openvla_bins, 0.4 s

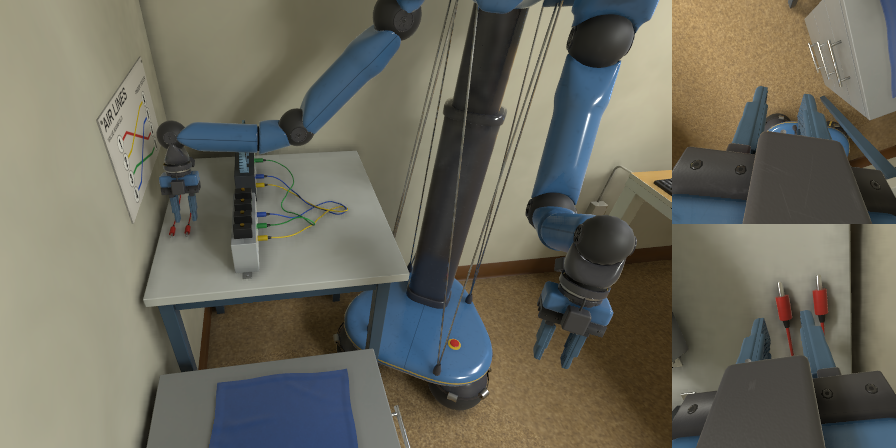R -416 -21 1141, 1 92 40, -98 8 -16, 33. L 375 225 712, -13 90 41, -92 -27 29, 33. Base. Camera 745, 3 -79 -62

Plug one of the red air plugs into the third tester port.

128 147 136 130 130 129 55 128 128 128 128 128 128 91 128 128 128
